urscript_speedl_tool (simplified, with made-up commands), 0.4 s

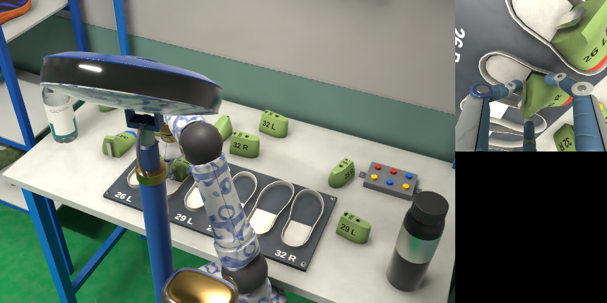R -151 1109 1197, 4 100 8, 41 -9 91, 48, tips 0 -25 144, 33 14 146, -33 13 146. Base. Camera 1156, 0 65 76, 100 -1 0

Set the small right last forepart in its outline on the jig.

speedl(in_tool([0.000, -0.001, 0.012, -0.01, 0.00, 0.00]), a=5)
rq_move(167)
set_thumb([0.000, -0.014, 0.004])
set_index([0.057, 0.016, 0.018])
set_middle([-0.058, 0.012, 0.018])
set_base([0.000, 0.000, 0.000])
